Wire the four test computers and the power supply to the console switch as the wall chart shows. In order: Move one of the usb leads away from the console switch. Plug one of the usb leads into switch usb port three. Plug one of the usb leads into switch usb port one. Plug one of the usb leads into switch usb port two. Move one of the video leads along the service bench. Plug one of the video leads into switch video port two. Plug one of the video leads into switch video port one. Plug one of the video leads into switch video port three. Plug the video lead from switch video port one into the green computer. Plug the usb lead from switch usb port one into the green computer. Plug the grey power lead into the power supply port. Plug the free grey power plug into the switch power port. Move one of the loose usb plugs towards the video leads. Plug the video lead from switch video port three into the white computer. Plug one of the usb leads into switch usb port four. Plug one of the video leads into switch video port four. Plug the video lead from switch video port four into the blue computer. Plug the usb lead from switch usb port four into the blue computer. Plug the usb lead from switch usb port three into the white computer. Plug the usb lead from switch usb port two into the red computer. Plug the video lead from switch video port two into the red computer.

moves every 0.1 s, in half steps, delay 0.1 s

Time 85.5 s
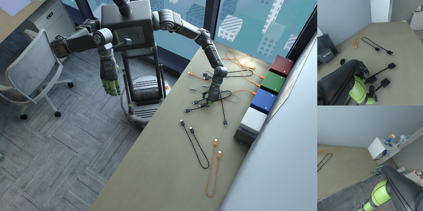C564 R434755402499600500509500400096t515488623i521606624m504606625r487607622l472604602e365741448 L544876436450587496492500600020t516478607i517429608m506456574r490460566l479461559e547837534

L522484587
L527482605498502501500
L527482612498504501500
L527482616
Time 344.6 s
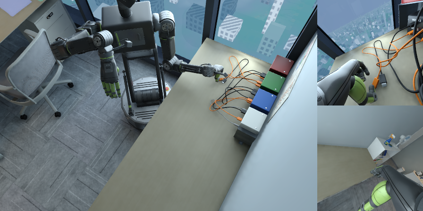C564 R434755399499600500509500400096t515488623i521606624m504606625r487607622l472604602e366740444 L577879481522597489455500411017t517475606i517430608m506456574r490460566l479461560e494860503

L505500494500476500500
L504502496500480500500
L504504496500484500500
L500506500500490500500
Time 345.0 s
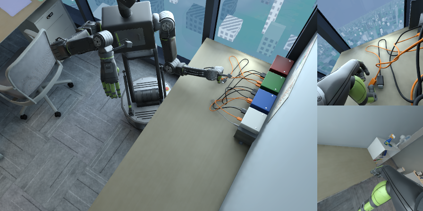C564 R434755399499600500509500400096t515488623i521606624m504606625r487607622l472604602e366740444 L578880479523597493471500404017t517475606i517430608m506456574r490460566l479461560e497858496

L498508502
L498508502
L498508502
L498508500
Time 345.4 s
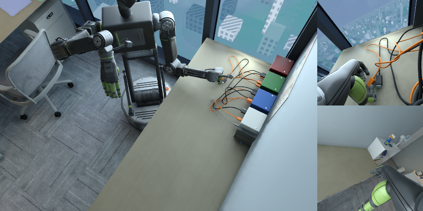C564 R434755399499600500509500400096t515488623i521606624m504606625r487607622l472604602e366740444 L579882479523597495475500403017t517475606i517430608m506456574r490460566l479461560e497858495

L498510500
L498510502
L498508502
L498508502
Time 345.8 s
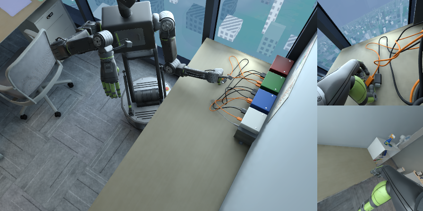C564 R434755399499600500509500400096t515488623i521606624m504606625r487607622l472604602e366740444 L579884479523597494475500403017t517475606i517430608m506456574r490460566l479461560e497858495

L498508502
L498496502
Lt500501501
hold
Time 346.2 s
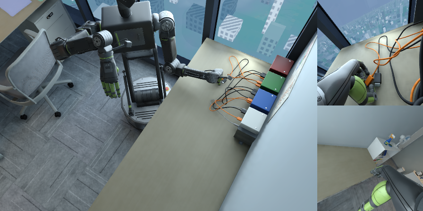C564 R434755399499600500509500400096t515488623i521606624m504606625r487607622l472604602e366740444 L578885479523597494475500403017t517475606i517430608m506456574r490460566l479461560e497858495

hold
hold
hold
L498492504500498500500t500495500i500505500
L496490504498496500500
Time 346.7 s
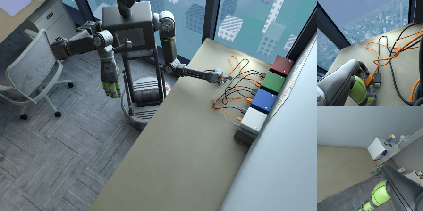C564 R434755399499600500509500400096t515488623i521606624m504606625r487607622l472604602e366740444 L579885479523597495475500403017t517476606i517430608m506456574r490460566l479461560e497858495

L496492502498496498500i500505500
Li501505500
L498496500i501505500
Lt500503500i501505500
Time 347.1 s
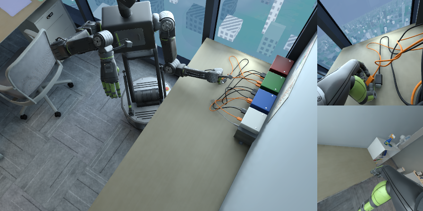C564 R434755399499600500509500400096t515488623i521606624m504606625r487607622l472604602e366740444 L578884479524597494477500403009t517471606i518436608m506457574r490460566l479461560e496858495

Lt500504500i500505500
Li500505500
Li500505500
Li501505500
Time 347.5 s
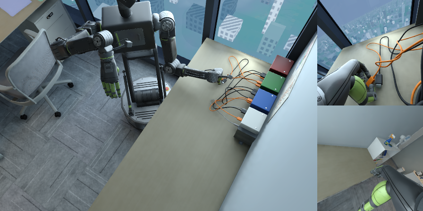C564 R434755399499600500509500400096t515488623i521606624m504606625r487607622l472604602e366740444 L578884479524597494477500403010t517474606i518442608m506457574r490460566l479461560e496858494

Li501506499
Lt500498500i500501499
Lt500495499i500502498m500500499r500500499l500500498
Lt501493498i501504497m500500497r500500497l500500497
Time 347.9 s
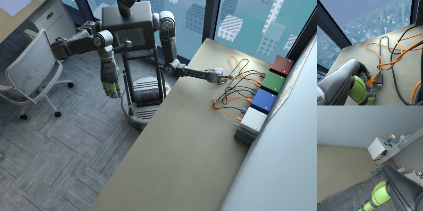C564 R434755399499600500509500400096t515488623i521606624m504606625r487607622l472604602e366740444 L578884479524597494477500403009t517474607i519445608m506457574r490460566l479461560e496858494

Li501506496l501500497
Lt501494498i502508496m500500497r500500497l501500497
Lm500500497r500500497
Lm500500497l500500497
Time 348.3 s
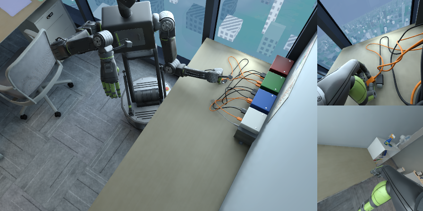C564 R434755399499600500509500400096t515488623i521606624m504606625r487607622l472604602e366740444 L578884479524597494477500403005t517470607i519443609m506456570r490460562l479461556e496858494

Lm500500497r500500497
hold
Lt500497497m500500497r500499497l500499498
hold
L498494506500500502500t501495496i501512493m500500497
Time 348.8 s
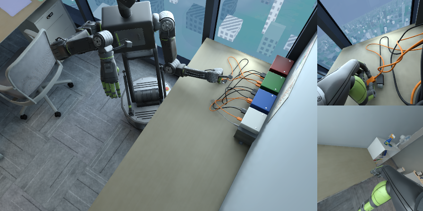C564 R434755399499600500509500400096t515488623i521606624m504606625r487607622l472604602e366740444 L578884479524597494477500403004t517469607i520443610m506456567r491460559l479461553e496858494

L495486512500502502500t501494496i501513492m500499498r499499498l500499499
L488480531502508504500m500499498
L477484560503514510500r499499499l500499499
L469484587505520516500e486520571
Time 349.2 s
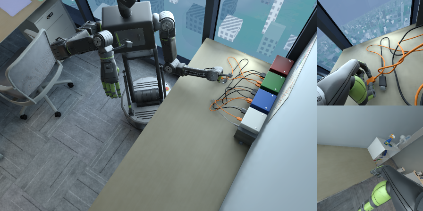C564 R434755399499600500509500400096t515488623i521606624m504606625r487607622l472604602e366740444 L577882482522597494475500403004t517469607i520443610m506456564r490459557l479459552e496858496

L464482599505524518500r500498499l500499499e492520599
L466476601507524517500e494514599
L468466601507524517500e493506587
L469478591507522515500e491500583
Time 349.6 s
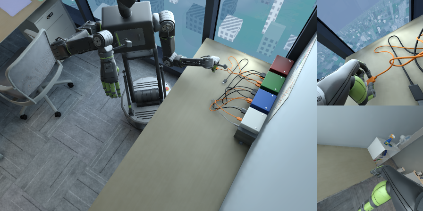C564 R434755399499600500509500400096t515488623i521606624m504606625r487607622l472604602e366740444 L570878502510599496459500409004t517469607i520443610m506455563r490457556l478458551e493862515

L476512572507518511500e485494591
L484536549505512508500e489490585
L492538525502504504500e497490562
L497526508e503494536
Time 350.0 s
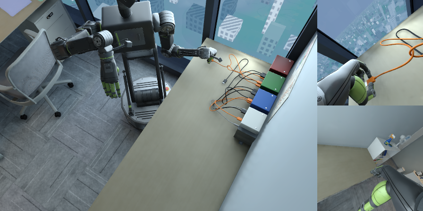C564 R434755399499600500509500400096t515488623i521606624m504606625r487607622l472604602e367741444 L565880517500600500447500415004t517469607i520443610m506455563r490457556l478458551e490861533

L498510500
hold
Lt503494495
L498498502
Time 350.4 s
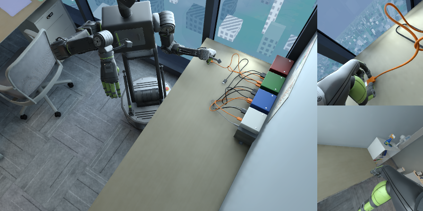C564 R434755399499600500509500400096t515488623i521606624m504606625r487607622l472604602e367741444 L564884518500600501446500416004t517469607i520443610m506455563r490457556l478458551e491860538

hold
hold
hold
Lt501497498i500508496
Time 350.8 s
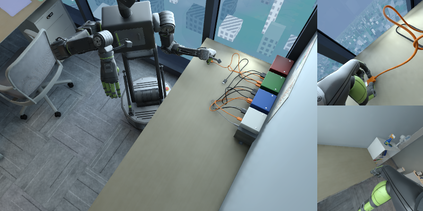C564 R434755399499600500509500400096t515488623i521606624m504606625r487607622l472604602e367741444 L564884518500600500447500415004t518469607i520443610m506455563r490457556l478458551e491860538

Lt500499500i500502500
Lt500502500i500498500
Lt500505501i501496499
Lt500508500i500489499m500500502r500501501l500501501
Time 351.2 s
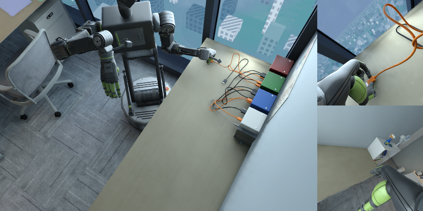C564 R434755399499600500509500400096t515488623i521606624m504606625r487607622l472604602e367741444 L564884518500600500447500415005t518469608i520442610m506455563r490457556l478458551e491860538

Lt498510499i498488498m500501506r500501502
Lt498506499m500502507r500502506l501502505
Lt499500499i498497499m500501507r500501504l501501504
Lm500500505r500502507l501501506
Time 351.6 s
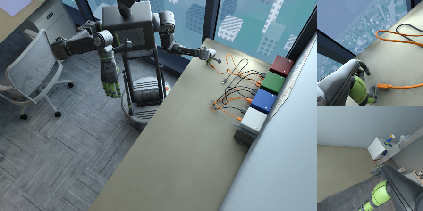C564 R434755399499600500509500400096t515488623i521606624m504606625r487607622l472604602e367741444 L564884518500600500447500415020t517479607i519430608m506457568r490458558l478459552e491860538

Lt500497499i499501500m500499504r500501505
Ll500501504
Lr500500502l500500502
L500494502
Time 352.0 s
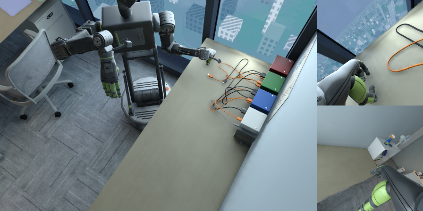C564 R434755399499600500509500400096t515488623i521606624m504606625r487607622l472604602e367741444 L564884518500600500447500415018t517476606i517430608m506456574r490460565l479461558e491860538

L500486502
L498478500
L498470500
L500468500e509502485
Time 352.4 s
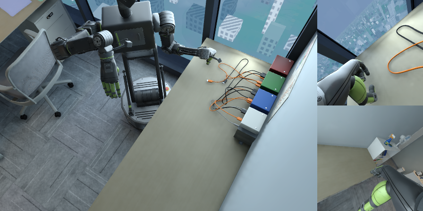C564 R434755399499600500509500400096t515488623i521606624m504606625r487607622l472604602e367741444 L564881518500600500447500415017t517476606i517431608m506456574r490460566l478461559e492861538

L500476502e502504478
L498486502e496504480
hold
L498496502
